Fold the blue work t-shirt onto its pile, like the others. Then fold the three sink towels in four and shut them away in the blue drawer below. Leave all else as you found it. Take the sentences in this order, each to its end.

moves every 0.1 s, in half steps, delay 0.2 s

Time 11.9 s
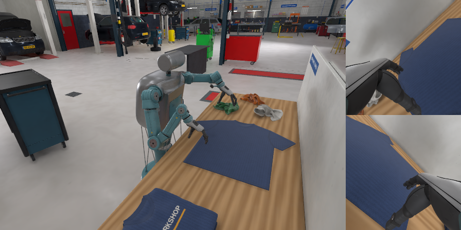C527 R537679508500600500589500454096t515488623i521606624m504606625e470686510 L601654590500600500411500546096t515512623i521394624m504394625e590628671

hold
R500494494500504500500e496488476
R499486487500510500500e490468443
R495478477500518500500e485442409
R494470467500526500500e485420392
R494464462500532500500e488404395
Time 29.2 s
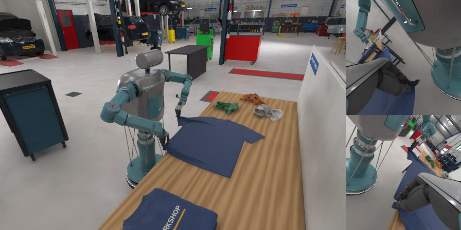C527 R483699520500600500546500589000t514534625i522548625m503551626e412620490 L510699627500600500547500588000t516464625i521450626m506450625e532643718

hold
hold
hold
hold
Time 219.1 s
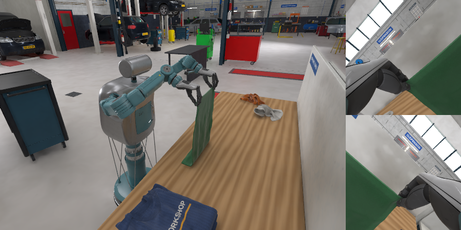C527 R533604474533593482582462457000t513537625i522548625m504549626e444595449 L564604533534593483418538542000t515460625i522448626m505452624e526583624

R541540477 L543540481503500503500
R540538478501500501500 L541540480
R541540477503500503500 L541540480503500503500
R541542477501500504500 L541540480501502504500
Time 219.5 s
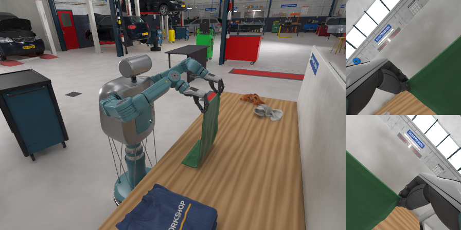C527 R542612470531594484583465457000t513537625i522548625m504549626e448599450 L573612529531594484417535543000t515460625i522448626m505452624e528587619

R540540478501500504500 L541540480501502504500
R541540480 L541542480
R540542478501500501500 L540542481503500503500
R537544478501500504500 L540544481
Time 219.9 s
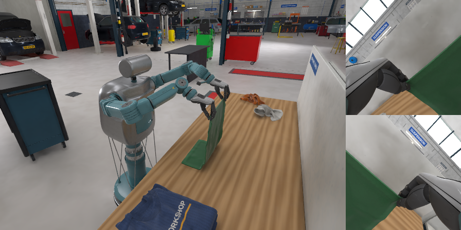C527 R550620466528595486584468456000t513537625i522548625m504549626e452603453 L581620525528595485416532544000t515460625i522448626m505452624e530592613

R537544478501500504500 L540542481501500504500
R539544479501500504500 L539544482e503518463
R537544481 L539544482503500503500
R536544479501500504500 L536546482503500503500
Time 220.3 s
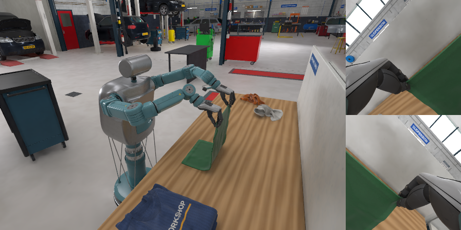C527 R558629461526596487585471456000t513537625i522548625m504549626e457607456 L589629521525596486415529544000t515460625i522448626m505452624e531597606

R534546481 L534546484501500504500
R530542482503500503500 L533540485
R524534485 L527534488501500501500
R519526488500500503500 L519526490501500501500
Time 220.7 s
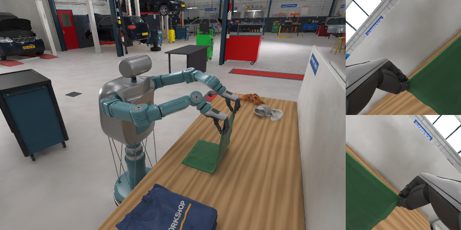C527 R565638458523597488586474455000t513537625i522548625m504549626e462611461 L596638517523597488414526545000t515460625i522448626m505452624e531602599

R514518492 L513518493501500501500
R507510496 L509510497
hold
hold
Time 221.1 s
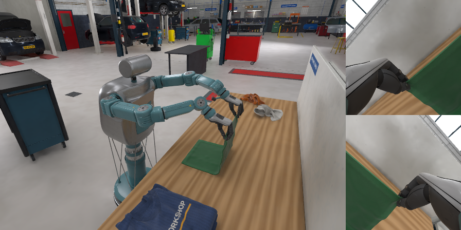C527 R569642456521597489586476455000t513537625i522548625m504549626e465613464 L599643515521597489414524545000t515460625i522448626m505452624e530605594

hold
L501500501
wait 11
R491508503 L491506506
R481514507e485502479 L483514511501500501500
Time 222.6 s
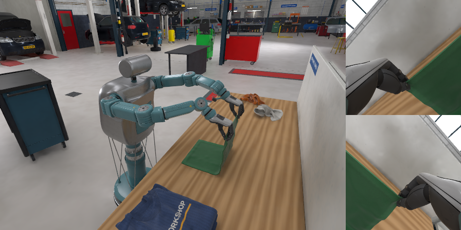C527 R569643456521597489586476455000t513537625i522548625m504549626e465613464 L600643515522597489414525545000t515460625i522448626m505452624e530605594

R470524512e475506468 L471522516
R461530518501502501500e469510466 L463530522501500501500
R454538522503502503500 L456538526
R450540523503500503500 L451540527501500504500
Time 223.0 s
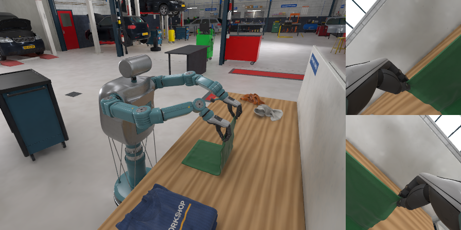C527 R564646458521597489586476455000t513537625i522548625m504549626e461614459 L595646517521597489414524545000t515460625i522448626m505452624e532605601

R449544525501500504500 L450542529e508502540
R447546523501500504500 L450544529501500504500e505500537
R449544525501500504500 L450544529503500506500
R449544525503500506500 L451544527
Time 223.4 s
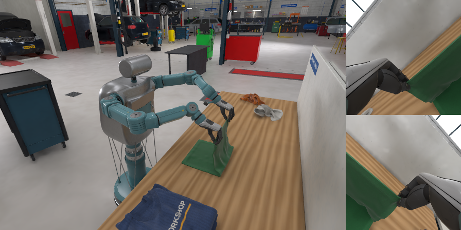C527 R554655463520598490586478454000t513537625i522548625m504549626e454619452 L585655523520598490414522545000t515460625i522448626m505452624e534606610

R449546525503500506500 L451546527503500506500
R449548525503500506500 L451548527
R450548523503500506500 L451548527503498506500
R452546522503500506500e478514485 L453546526503498506500
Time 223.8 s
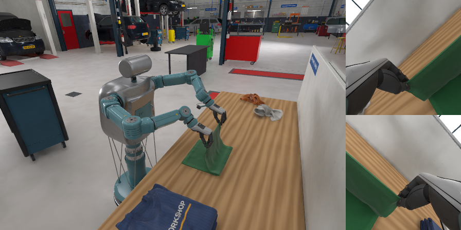C527 R543664469517598491587481454000t513537625i522548625m504549626e449623448 L574664528517598491413519546000t515460625i522448626m505452624e535609616

R457540522 L459542523503500506500
R464534518503500503500 L466534519
R473528512503500503500 L474526517503500503500e500502508
R480520508501500504500 L480520511503500503500
